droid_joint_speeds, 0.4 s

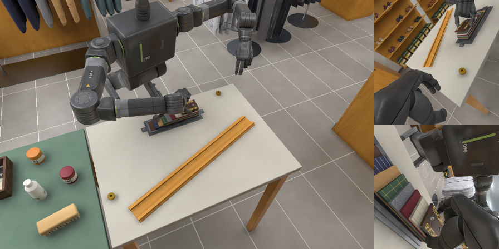R joints 99 40 -92 100 139 -71 -124, 411 -34 64, 12 57 -82, -96 28 6, 33, tips 15 14 124, 15 79 125, 6 45 63, -10 43 56, -22 42 51. L joints 106 90 -85 127 100 -62 -7, 394 301 102, 1 0 -100, -72 69 0, 41, tips 15 -18 124, 23 -75 125, 6 -75 125, -10 -40 66, -21 -39 60. Torso joints 176. Base. Camera 1026 -527 872, -50 40 -76, 63 78 0

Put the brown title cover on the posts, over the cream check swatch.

[0.11, -0.05, -0.12, 0.04, -0.09, 0.05, 0.10, 0.81, 0.000, 0.000, 0.000, 0.000, 0.000, 0.000, 0.000, 0.000, 0.000, 0.000, 0.000, 0.000, 0.000, 0.000, 0.000, 0.00, 0.00, 0.00, 0.00, 0.00, 0.00, 0.00, 0.57, 0.000, 0.000, 0.000, 0.000, 0.000, 0.000, 0.000, 0.000, 0.000, 0.000, 0.000, 0.000, 0.000, 0.000, 0.000, -0.001, 0.000, 0.000, 0.000]
